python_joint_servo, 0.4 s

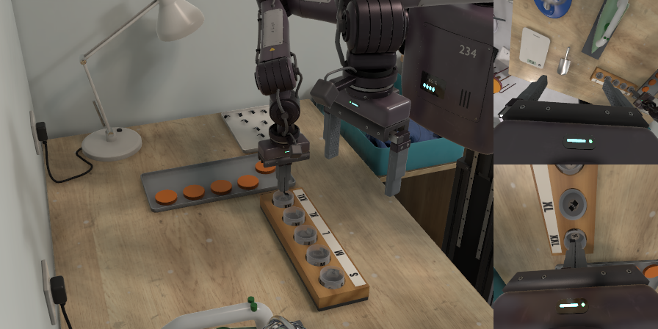R joints 85 77 -108 130 -73 -15 69, 314 -287 888, 0 0 -100, 95 -30 0, 0. L joints 144 6 -146 64 -84 66 122, 558 179 1269, 0 0 -100, 0 -100 0, 110. Torso joints 766. Base. Camera 1148 723 1774, -49 -68 -53, -81 59 -1
right.servo_j([1.491, 1.341, -1.879, 2.276, -1.280, -0.264, 1.203])
right.gripper.move(0.000)
left.servo_j([2.522, 0.108, -2.541, 1.119, -1.473, 1.154, 2.136])
left.gripper.move(0.110)
torso.move(0.766)
base.move(0.000, 0.000, 0.000)

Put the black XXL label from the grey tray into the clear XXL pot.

right.servo_j([1.422, 1.316, -1.910, 2.221, -1.195, -0.319, 1.153])
left.servo_j([2.522, 0.109, -2.540, 1.120, -1.473, 1.153, 2.137])
